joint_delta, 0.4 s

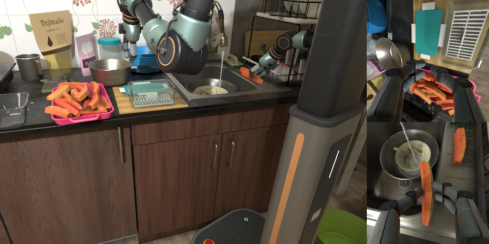R joints -34 16 116 4 -44 106, 376 -303 871, 62 -4 -79, -8 -100 -1, 17, tips 0 -17 144, 12 16 146, -12 17 146. L joints 2 14 115 20 -92 -9, 502 261 998, 41 -12 -91, -87 25 -42, 9, tips 0 13 145, 12 -13 147, -12 -13 147. Torso joints 854. Base. Camera -399 689 1238, 71 -54 -46, -59 -81 3

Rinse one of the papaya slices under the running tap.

R610497342756678173485t500505498i500497499m500496499 L500501500501501500501t500500500i500501500m500501500 B500500500
